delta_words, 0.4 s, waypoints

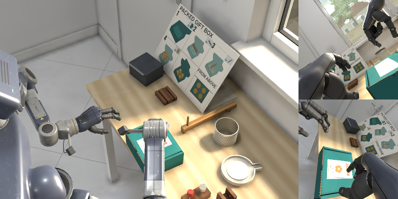R -4 1149 854, 0 100 0, 6 -1 100, 27, tips 15 18 125, 15 76 127, 6 43 71, -10 41 62, -21 39 57. L -156 1170 953, 66 67 33, -60 74 -30, 60, tips 15 -9 125, 23 -84 125, 7 -85 126, -10 -40 66, -21 -39 59. Base. Camera 2104, -1 74 68, 100 1 0

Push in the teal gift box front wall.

R right 27 up 25 near 27 tipaway 0 open 12t500492499i500508498m500500504r500500502l500500502 L left 3 up 7 away 6 tipaway 0 open 1t500500500i500500500m500500500r500501500l500500500 B500500500
